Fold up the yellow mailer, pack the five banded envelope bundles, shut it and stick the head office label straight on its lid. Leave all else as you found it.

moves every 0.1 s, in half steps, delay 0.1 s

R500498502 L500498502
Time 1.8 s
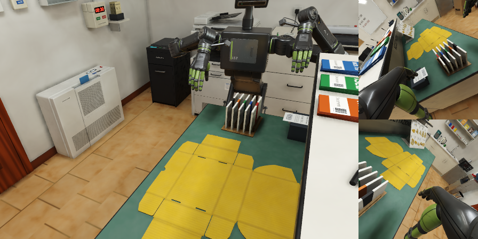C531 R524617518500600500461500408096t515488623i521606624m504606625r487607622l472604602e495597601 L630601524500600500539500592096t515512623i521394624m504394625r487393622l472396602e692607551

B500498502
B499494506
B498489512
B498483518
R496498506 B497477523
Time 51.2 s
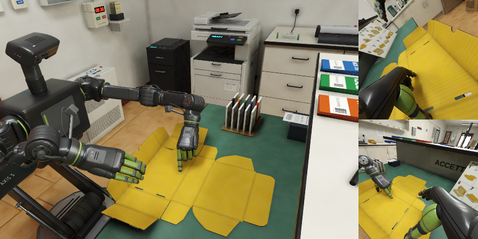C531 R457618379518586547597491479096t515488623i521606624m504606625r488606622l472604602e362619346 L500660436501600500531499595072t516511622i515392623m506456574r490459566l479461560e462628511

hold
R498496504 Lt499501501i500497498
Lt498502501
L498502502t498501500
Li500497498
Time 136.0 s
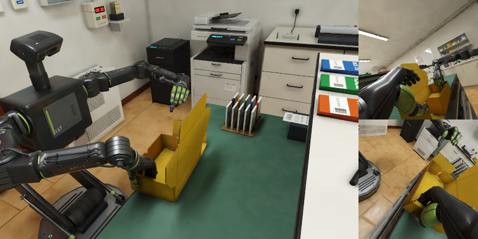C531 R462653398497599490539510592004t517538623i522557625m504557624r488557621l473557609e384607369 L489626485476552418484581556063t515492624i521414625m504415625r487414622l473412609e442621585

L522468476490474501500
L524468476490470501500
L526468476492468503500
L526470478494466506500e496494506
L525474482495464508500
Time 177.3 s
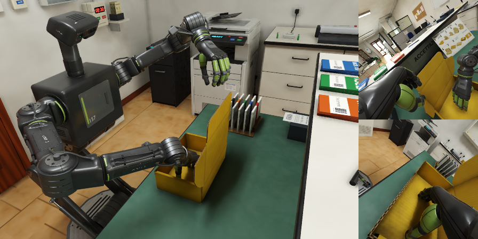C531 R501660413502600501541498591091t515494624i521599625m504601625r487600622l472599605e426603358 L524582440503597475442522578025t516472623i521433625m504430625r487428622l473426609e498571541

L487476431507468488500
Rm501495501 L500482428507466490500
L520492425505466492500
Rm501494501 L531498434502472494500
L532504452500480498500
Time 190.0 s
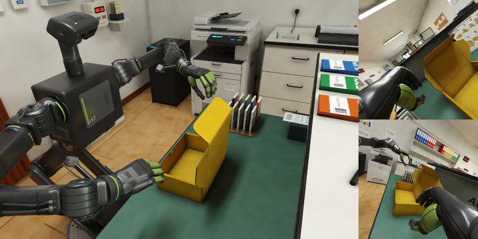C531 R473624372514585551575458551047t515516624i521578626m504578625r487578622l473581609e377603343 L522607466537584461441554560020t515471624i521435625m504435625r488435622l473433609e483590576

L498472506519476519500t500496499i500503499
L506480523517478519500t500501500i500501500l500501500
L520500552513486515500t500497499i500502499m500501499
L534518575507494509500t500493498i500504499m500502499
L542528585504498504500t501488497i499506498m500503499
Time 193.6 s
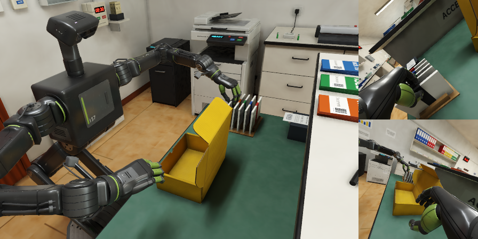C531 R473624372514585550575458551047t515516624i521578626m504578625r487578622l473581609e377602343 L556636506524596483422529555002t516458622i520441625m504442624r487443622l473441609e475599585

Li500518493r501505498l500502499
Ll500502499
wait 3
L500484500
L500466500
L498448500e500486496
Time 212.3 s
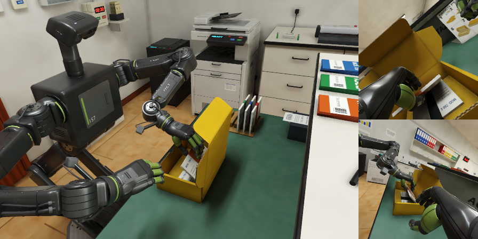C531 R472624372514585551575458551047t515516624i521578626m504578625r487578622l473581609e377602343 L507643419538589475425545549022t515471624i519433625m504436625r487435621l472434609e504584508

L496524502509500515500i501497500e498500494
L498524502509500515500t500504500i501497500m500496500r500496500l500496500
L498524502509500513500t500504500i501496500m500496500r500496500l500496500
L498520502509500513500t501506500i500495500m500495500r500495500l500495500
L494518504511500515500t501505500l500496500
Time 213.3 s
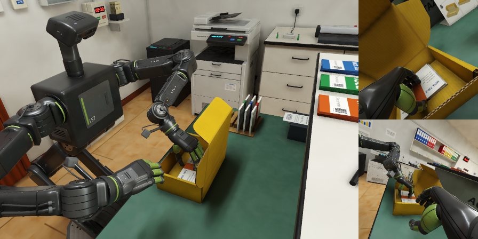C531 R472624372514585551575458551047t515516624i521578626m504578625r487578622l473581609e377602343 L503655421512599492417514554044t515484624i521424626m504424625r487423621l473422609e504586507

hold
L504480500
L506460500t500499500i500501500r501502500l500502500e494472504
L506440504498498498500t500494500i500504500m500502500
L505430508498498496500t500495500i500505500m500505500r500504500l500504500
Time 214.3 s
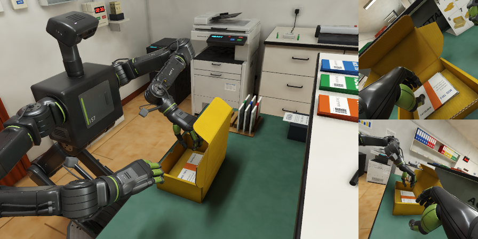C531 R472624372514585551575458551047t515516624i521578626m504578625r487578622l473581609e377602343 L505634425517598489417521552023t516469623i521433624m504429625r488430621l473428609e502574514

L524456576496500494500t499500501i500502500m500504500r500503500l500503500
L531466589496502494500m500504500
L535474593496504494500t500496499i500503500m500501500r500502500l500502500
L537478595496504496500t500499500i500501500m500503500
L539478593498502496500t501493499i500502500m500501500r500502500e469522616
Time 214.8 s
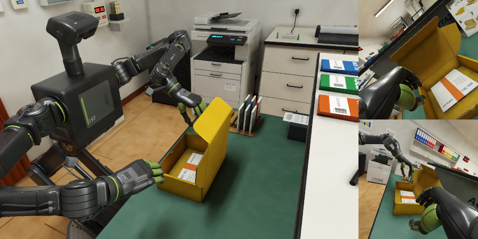C531 R473624372514585551575458551047t515516624i521578626m504578625r487578622l473581609e377602343 L512623445524596484419529551022t515471624i521435625m504433625r488434621l473432609e499573540

L543480592498502498500t500501500m500503500l500501500e459526609
L547482588498504498500t500496499i500503500m500501500e456538601
L556484585t499503500i500499500m500499500e455540587
L562486579500502500500t500496500i500501500m500501500
L564488575502502502500t501491498i500504499m500502499
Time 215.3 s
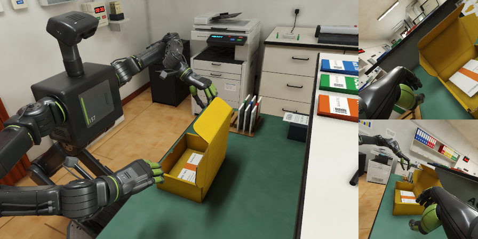C531 R472624372514585551575458551047t515516624i521578626m504578625r487578622l473581609e377602343 L524618469526595482422532553016t515467623i521437625m504436625r488436621l473434609e488582569

L569488573t500501501i500501500m500502500r500501500l500501500
L571488572502502500500
L571492572502502502500
L575502564502498502500
L580512554502496500500e500500500
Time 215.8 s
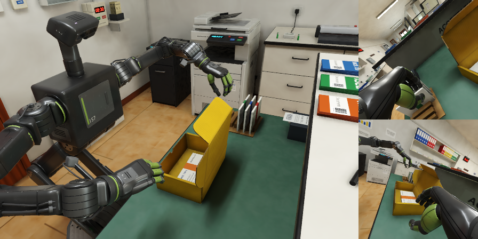C531 R473624372514585551575458551047t515516624i521578626m504578625r487578622l473581609e377602343 L543615490524596483422530555015t515468624i521438625m504437625r488437621l473435609e480590580

L581528538500494500500
L581538522500490498500
L565538513500490498500
L546528508500492498500
L522514504
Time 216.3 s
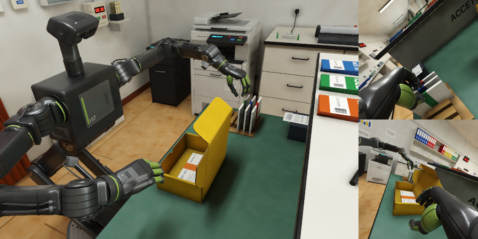C531 R473624372514585550575458551047t515516624i521578626m504578625r487578622l473581609e377602343 L565623499524596484418529550016t515469624i521438625m504437625r488437621l473435609e483590577

hold
L498496500
hold
L498500500
L498508502
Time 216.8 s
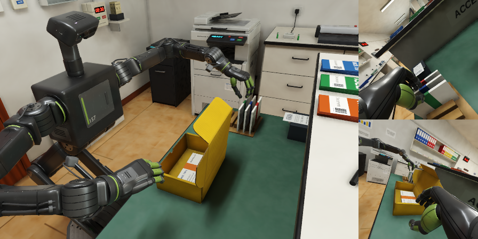C531 R473624372514585550575458551047t515516624i521578626m504578625r487578622l473581609e377602343 L568625500525596485418529548016t515469624i521438625m504437625r488437621l473435609e484590576

L498518502
L500530502500502500500
L500538504t500499500i500499500r500501500l500501500
L500536504500504500500t500495499i500501500m500501500
L498528500500506500500t500497500i500503500m500504500r500503500l500504500
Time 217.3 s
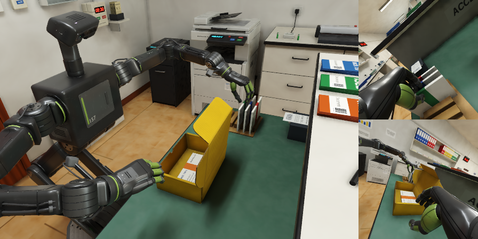C531 R473624372514585550575458551047t515516624i521578626m504578625r487578622l473581609e377602343 L569632500525596485418529549016t515469624i521438625m504437625r488437621l473435609e484592576

L500514500500508500500t501491497i500504499m500502499
L500502500500508500500t502483494i500509497m500505498r500503500l500503500
L500496500500506500500t503475489i499513495m500506497
L500496498500506500500t500501501i500501500m500499501r500503500l500503500
Lt500492497i500508498m500502500
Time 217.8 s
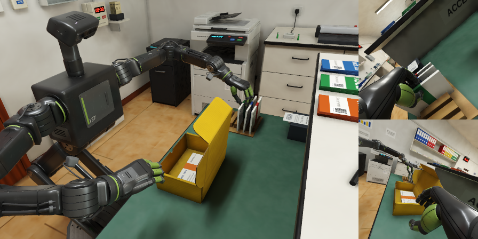C531 R473624372514585550575458551047t515516624i521578626m504578625r487578622l473581609e377602343 L569636500524596483421529555003t516459622i521441624m504441624r488441621l473439609e485594576

Lt502481491i500514495m501505498
Lt502479489
Lt502477488i499515493m500505497r500501500
Lt502476489i499517493m500507498r500505498l500502500
Lt502477489m500507497
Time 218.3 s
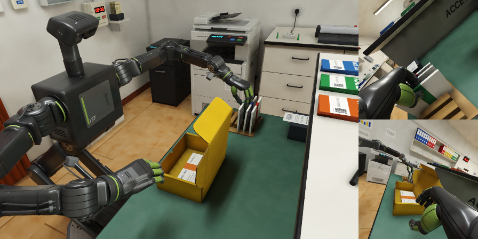C531 R473624372514585550575458551047t515516624i521578626m504578625r487578622l473581609e377602343 L569636500523596483422529556002t516458622i521441625m504442624r488442622l473441609e485593576

Li499518493r501505498
Lt502476488l501502499
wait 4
L498498500
hold
hold
L498482500
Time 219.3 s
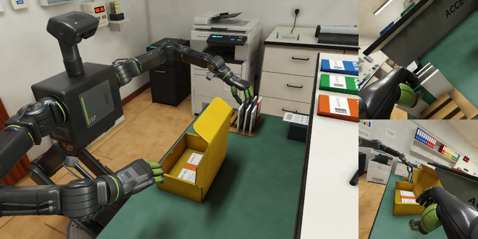C531 R473624372514585550575458551047t515516624i521578626m504578625r487578622l473581609e377602343 L569636500523596483422529556001t517459622i523441625m504443624r488444621l473443609e485593576

L498466500
L498446500e498480498
L498434500
L498428500
L494430500t500476488i497518492m500506498r500502499l499500500
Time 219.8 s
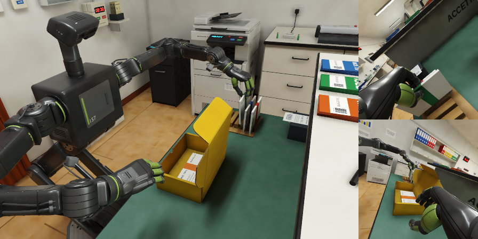C531 R473624372514585551575458551047t515516624i521578626m504578625r487578622l473581609e377602343 L569624500523596483422529556001t517459622i523441625m504443624r488444621l474443609e484590575

L476428498
L452432494
L431440487
L419452478
L419472462498498500500
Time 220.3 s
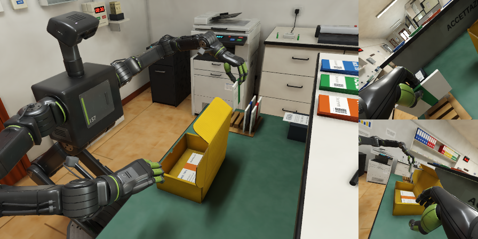C531 R473624372514585551575458551047t515516624i521578626m504578625r487578622l473581609e377602343 L557607497524596483422529556001t516459622i520441625m504443624r488444621l473443609e482587577

L422490446e498486498
L423500436500500498500e505478488
L425504434500500498500e512476481
L427504432498498500500
L429504434498498500500
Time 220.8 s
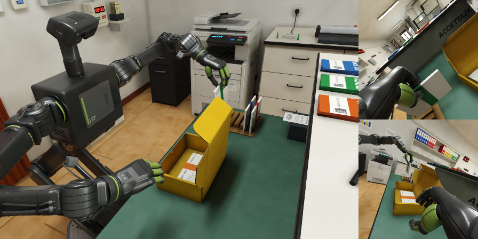C531 R473624372514585551575458551047t515516624i521578626m504578625r487578622l473581609e377602343 L537605481526595483422531554001t516459622i520441625m504443624r488444621l473443609e482583576

L429506430498498498500
L433506427496500498500
L442506421496500496500e529456434
L448508418496498496500e530452420
L456508414496498494500e531460410
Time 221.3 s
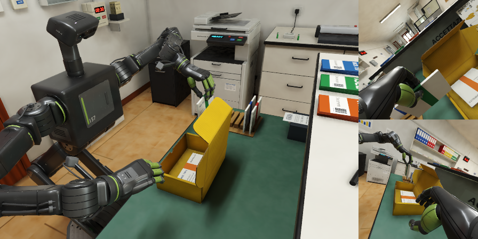C531 R473624372514585550575458551047t515516624i521578626m504578625r487578622l473581609e377602343 L519608460529594481422535552001t516459622i520441625m504443624r488444621l473443609e489574562

L463508413494500494500e528470402
L465508411494500494500e522474397
L465508411495500492500e516478391
L467508411493500491500e510484390
L469508413493500491500e504492394
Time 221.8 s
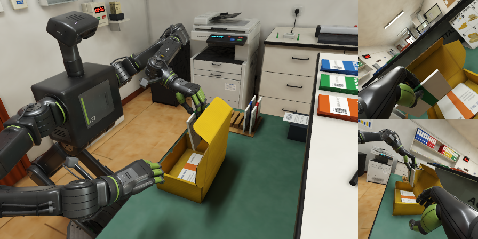C531 R473624372514585551575458551047t515516624i521578626m504578625r487578622l473581609e377602343 L510611435535591477424542550001t516459622i520441625m504443624r488444621l473443609e497565535

L475508432494500494500e499498414
L481504454496500496500
L490500479t501477489i500519491
L496498496498500498500
hold
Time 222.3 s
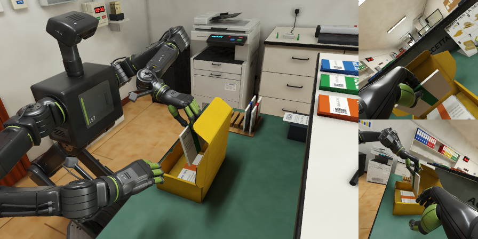C531 R472625372514585551575458551047t515516624i521578626m504578625r487578622l473581609e377602343 L505613420539588474426547548001t516459622i522442625m504443624r488444621l473443609e497564515

hold
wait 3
L500498504
hold
L500498504
hold
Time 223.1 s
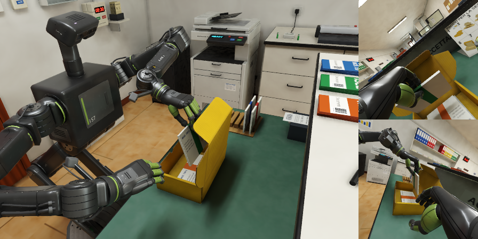C531 R472624372514585551575458551047t515516624i521578626m504578625r487578622l473581609e377602343 L506613420539588474426547548002t516460623i523443624m504443624r488444621l473443609e497564515

hold
L504518500498500498500
L512540497496500494500t501475488i497517492r500502500l501501500
L521560492493500489500e516538477
L525574490491500487500e516546471
L521572492493500489500
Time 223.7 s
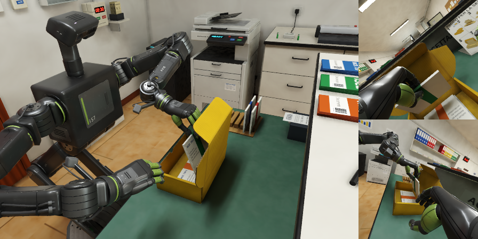C531 R473624372514585551575458551047t515516624i521578626m504578625r487578622l473581609e377602343 L509623418544585471429553547001t515459622i519442624m504443624r488444621l473444609e500569512

L514560495494500494500t501479490i501515494m501504498r500502499l499500500
L500536502496500496500t501484494i502512496m501503499
L487518509t500490496i501508497m500502499r500501500
L481512511502500502500t500496499i499503499m500501500l501500500
L483512509504500504500t500500499i498499500m499500500r500499500l501499500
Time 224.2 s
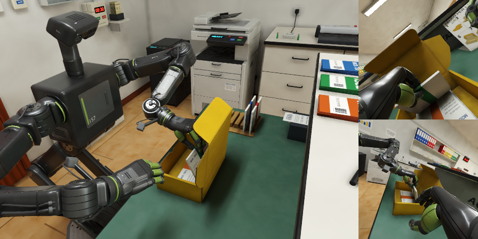C531 R472624372514585551575458551047t515516624i521578626m504578625r487578622l473581609e377602343 L510635418548582468431557545003t515460623i520442624m504443624r487444622l473444609e503579508

L487516507505500508500t500502500i499497500m500497500r500497500l501497500e498496496
L490520505509500513500t500499500i500499500m500499500r500499500l500499500e498496496
L492520505511500515500t500501500i500498500m500497500r500497500l500497500
L492520503509500515500t500508500i499494500m500494500r500492500l500492500
L496522504509500513500t500513500i501490500m500492500r500489500l499489500
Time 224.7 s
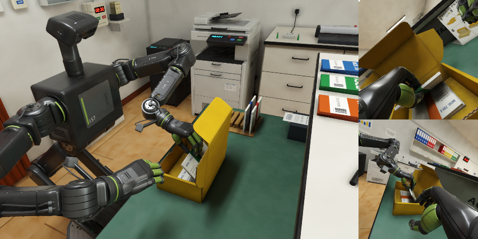C531 R472624372514585551575458551047t515516624i521578626m504578625r487578622l473581609e377602343 L507641419539589475426546549008t515463623i519439625m504440624r487441622l474441609e503580507

L496522502509500513500t500510501i502492501m500494501r500492500
L498522502509500513500t500508501i502494501m500493501r500493500l499492500
L498522502507500513500t500506501i501496501m500493501r500493500l500492500
L498524502507500513500t500505500i501497500m500494500
L498522502509500515500t500505500i501496500m500496500r500496500l500495500e498502494
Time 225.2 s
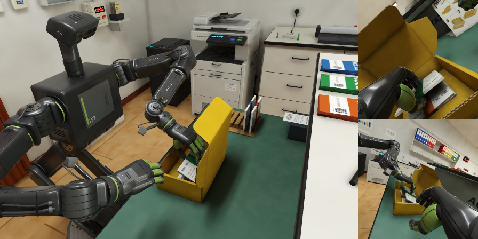C531 R472625372514585551575458551047t515516624i521578626m504578625r487578622l473581609e377602343 L506648419527595482421533552034t515478624i520428626m504428625r487428622l473426609e503582507

L494518504511500517500m500497500r500497500e498496496
L489512507511500517500t500503500i500497500m500497500l500497500e498496498
L489506507509500515500
L491502507507500511500
L494498506
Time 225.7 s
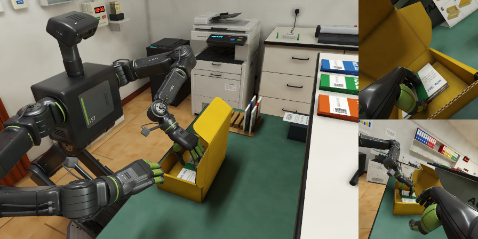C531 R472625372514585551575458551047t515516624i521578626m504578625r487578622l473581609e377602343 L503653420513599491417516554043t514482624i521424626m504424625r487424622l473421609e503582506

hold
L498498502500500500500
hold
L500496502
L504480500
L508460499t501499500i500501500r500502500l500502500
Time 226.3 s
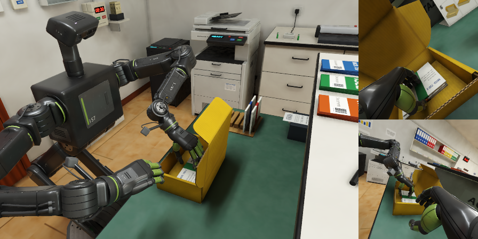C531 R472625372514585551575458551047t515516624i521578626m504578625r487578622l473581609e377602343 L503652421512599492417514554043t514482624i521424626m504424625r487424622l473421609e503582506

L506442504498498498500t501494500i500503500m500502500
L503434510496498496500t500495500i500505500m500505500r500504500l500505500e491462517
L501438516496498494500t501491499i500505499m500503499
L500446520496498494500t500497500i500505500m500504500r500505500l500505500
L502452528494498494500t500497500i500503500m500501500l500504500
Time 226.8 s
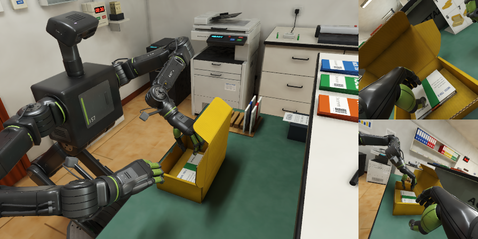C531 R472624372514585551575458551047t515516624i521578626m504578625r487578622l473581609e377602343 L504637422516598490417518553032t515475624i521429625m504428625r487428622l473426609e501574511

L507454539495498492500t501489498i500507499m500504500r500505500l500505500
L515460559495498492500t500498500i500503500m500505500e497484566
L526468580494500494500t499499500i500502500r500503500l500503500e495490594
L533476593496502494500t499503501i500499500m500499500
L535484595498504496500t500492498i500504499m500501499r500502500l500502500
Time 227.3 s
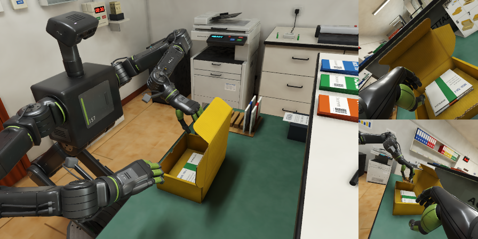C531 R472625372514585551575458551047t515516624i521578626m504578625r487578622l473581609e377602343 L509626438523596485418527551022t515471624i521434625m504433625r487434622l473432609e500569527

L537488595496504496500t500498500i500502500m500501500
L541488593496502496500t501490497i500506499m500505499e469528614
L545488590498502496500t500503501i500498500m500499500
L554488586500504498500t500494499i500503500m500501500r500501500l499501500
L564490579t499506502i500498501m500502501
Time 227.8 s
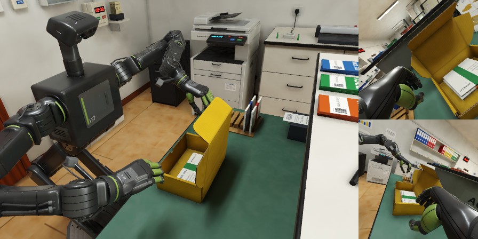C531 R472624372514585551575458551047t515516624i521578626m504578625r487578622l473581609e377602343 L520623463526595482421532553014t516465623i521437624m504434624r487435622l473433609e493577559

L573488572500502500500t500497500i500502500m500502500
L575490566t500505502i500499501m500502501
L577490564502502502500t500503501i500499500m500499500e475518534
L579490564m500501500e480510525
L579490562m500501500
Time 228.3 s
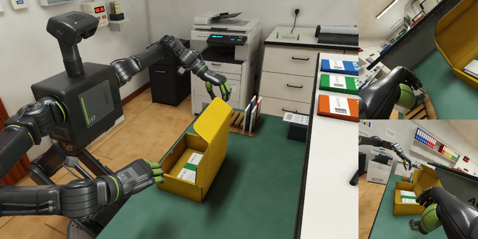C531 R473624372514585551575458551047t515516624i521578626m504578625r487578622l473581609e377602343 L541620482524595482422530555016t515468624i521437625m504436625r487436622l472434609e483586576

L582496556502500500500
L585502549502498500500
L589512537500494500500
L589522523500490500500
L571522514500490498500e525486468
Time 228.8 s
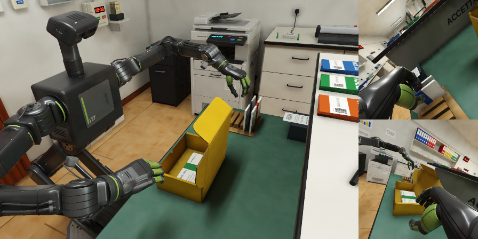C531 R473624372514585550575458551047t515516624i521578626m504578625r487578622l473581609e377602343 L565622496524596483420529553017t515469624i521437625m504437625r487436622l472434609e484588576

L550516508500492498500e518490475
L524504502
hold
hold
L498498502
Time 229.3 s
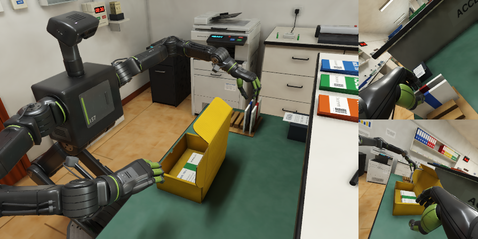C531 R473624372514585550575458551047t515516624i521578626m504578625r487578622l473581609e377602343 L575625497525596484418529549017t515469624i521437625m504437625r487436622l472434609e488586570

hold
L498500500
L498508500
L496520500
L496532500
L498538502r500502500l500502500
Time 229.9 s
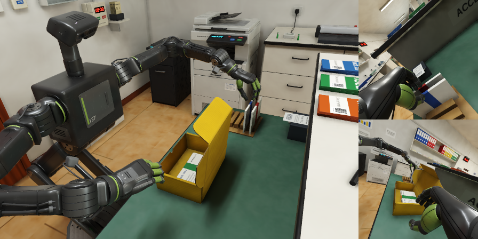C531 R473624372514585550575458551047t515516624i521578626m504578625r487578622l473581609e377602343 L574628497525596484418529549017t515469624i521437625m504437625r487436622l472434609e488587570

L500534502500502500500t500495499i500501500m500502500
L500526500500506500500t500496500i500503501m500504500r500504500l500504500
L500514498500508500500t500497500
L500502498500508498500t500498500i500504500m500503500r500503500l500503500
L500498500500508498500t500494498i500504498m500503499
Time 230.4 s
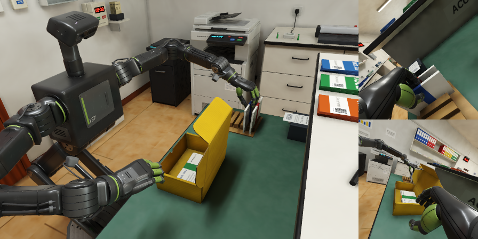C531 R473624372514585550575458551047t515516624i521578626m504578625r487578622l473581609e377602343 L575636497524596484420529552011t515466624i521439626m504440625r487440622l472438609e489590570

L500498500500506500500t500501500i500502500m500501500
Lt500495498i500504499m500502499r500503500l500502500
L498496500t501490497i500507498m500503499r500506500l500506500
Lt501486495i499508497r500505500
Lt502479492i499512496m500505498
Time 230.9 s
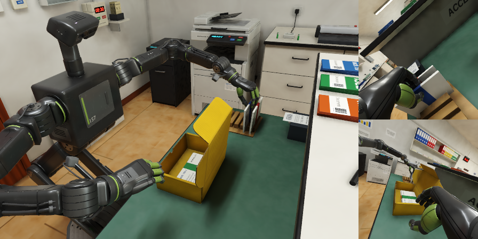C531 R473624372514585550575458551047t515516624i521578626m504578625r487578622l473581609e377602343 L575636497524596483422529555004t515463623i521443625m504443625r487444622l472441609e489590570

Lt503473487i499516493m501507497r501505498
Lt504473487r501506498l501502500
Lt504472486i499518492m501508496
Lt503472486
Ll501502499
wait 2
